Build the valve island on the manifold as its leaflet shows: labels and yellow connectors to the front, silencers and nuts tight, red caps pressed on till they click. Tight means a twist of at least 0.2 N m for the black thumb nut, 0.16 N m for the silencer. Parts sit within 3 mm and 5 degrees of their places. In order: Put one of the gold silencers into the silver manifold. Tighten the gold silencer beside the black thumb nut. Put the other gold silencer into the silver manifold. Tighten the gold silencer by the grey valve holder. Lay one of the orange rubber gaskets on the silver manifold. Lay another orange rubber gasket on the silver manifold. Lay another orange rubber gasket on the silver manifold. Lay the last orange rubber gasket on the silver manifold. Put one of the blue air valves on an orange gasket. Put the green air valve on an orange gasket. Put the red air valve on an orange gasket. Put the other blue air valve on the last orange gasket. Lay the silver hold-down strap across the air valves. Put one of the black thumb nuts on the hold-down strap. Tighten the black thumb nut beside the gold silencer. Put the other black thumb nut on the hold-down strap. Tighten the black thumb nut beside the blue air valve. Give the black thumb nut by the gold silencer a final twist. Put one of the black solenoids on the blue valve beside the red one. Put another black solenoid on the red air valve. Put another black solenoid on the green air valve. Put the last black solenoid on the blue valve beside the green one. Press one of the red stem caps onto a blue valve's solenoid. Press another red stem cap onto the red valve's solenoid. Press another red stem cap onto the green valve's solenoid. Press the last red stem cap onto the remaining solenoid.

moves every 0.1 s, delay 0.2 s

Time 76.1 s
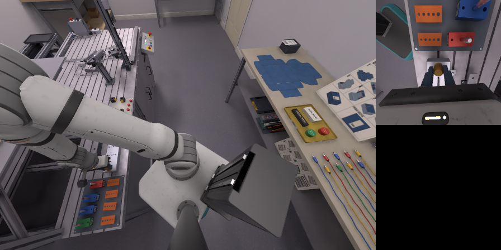C561 R393675282500600500401500486024e433532282

R501499500500550500500
R500499500500544500500
R500500500500533500500
R500500500500522500500
R500500500500514500500
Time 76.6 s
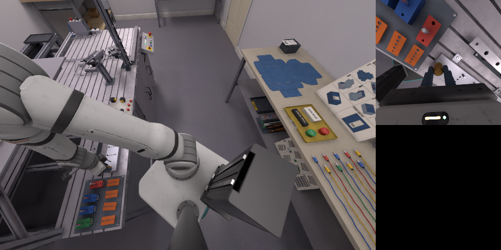C561 R393675282500600500423500563025e433532282

R500500500500510500500
R500500500500507500500
R500500500501505500500
hold
R500500500500502500500
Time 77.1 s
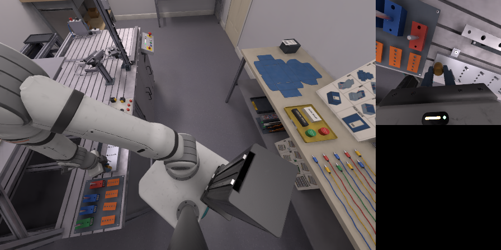C561 R393675282500600500447500585024e432532282

hold
hold
R500500500500501500515
R500500500500501501508
hold
R500500500500501500500
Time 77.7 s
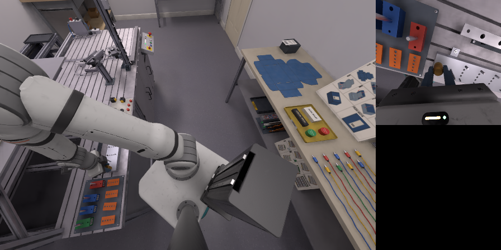C561 R393675282500600501448499586024e432532282

hold
hold
hold
hold
hold
R500490500500498500500
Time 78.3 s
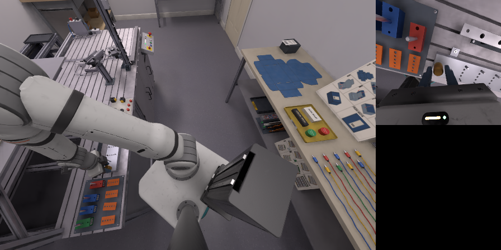C561 R393675282500600501449499586032e432532282

R501482499500493500500
R503480495500477500500
R504485491500461500500
R505492489500451500500
R506497489500448499507
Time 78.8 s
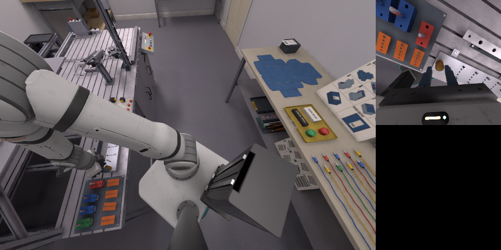C561 R394668280500600501431499573032e437529282

R505500489500448499500
R505502489500448500500
R505504489500448500500
R505505489500448500500
R506506489500448499500
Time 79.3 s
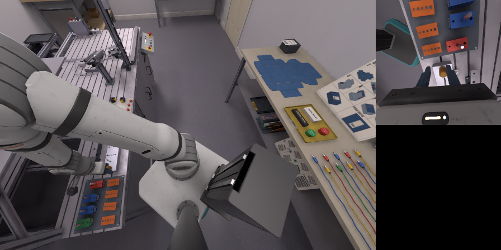C561 R396667274499600501401500487039e440527279

R506506489500448499500
R505506489500447500500
R505508489500448500500
R506510489500449499500
R505512490500452499500
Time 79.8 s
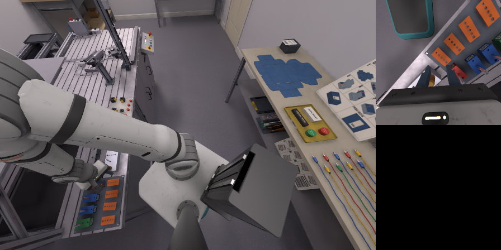C561 R399670269499600501445501416039e439528275

R503511493500465500500
R502510496500481500500
R501507499499493500500
R500504500
R500501500500500500500
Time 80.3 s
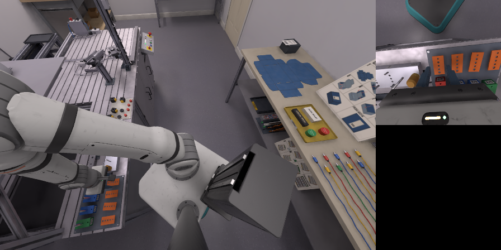C561 R401676265500600501514501401039e435531271

R500500500
hold
hold
hold
hold
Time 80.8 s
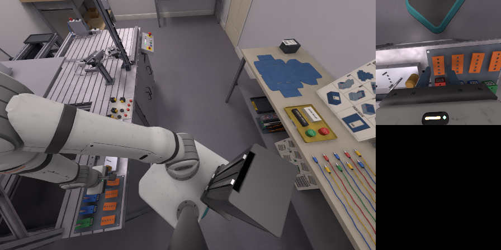C561 R401677265500600501514501401039e434532271

R500506500
R500512499
R499513499
R499509500
R500505501
R500503500
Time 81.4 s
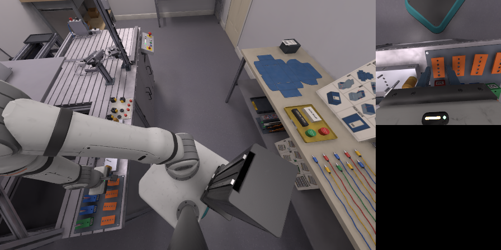C561 R401681264500600501514501401039e431535270

hold
hold
R500500500500500500461
hold
hold
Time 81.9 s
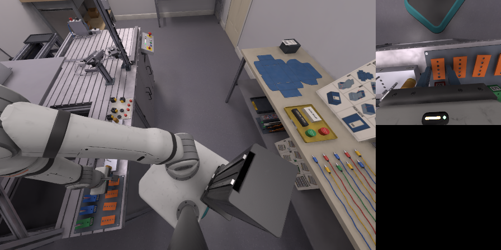C561 R401683264500600501514501401039e429536270

hold
hold
hold
R500491501
R500481502
R499470509
